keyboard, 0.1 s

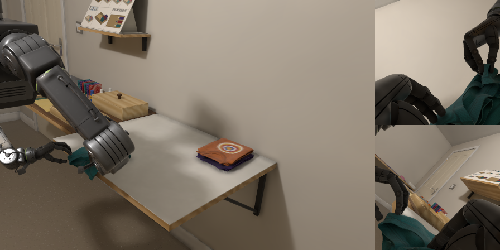R -331 562 1065, -30 77 57, -36 -64 68, 1, tips 12 29 106, 15 43 105, 3 42 107, -11 39 102, -24 40 92. L -449 595 1126, 81 51 30, -48 86 -16, 26, tips 13 -20 104, 18 -58 105, 3 -59 106, -10 -59 102, -23 -61 92. Base. Camera 1385, 2 35 94, 100 -7 0

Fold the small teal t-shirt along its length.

R> x1 L> d3 r1 w1 x1
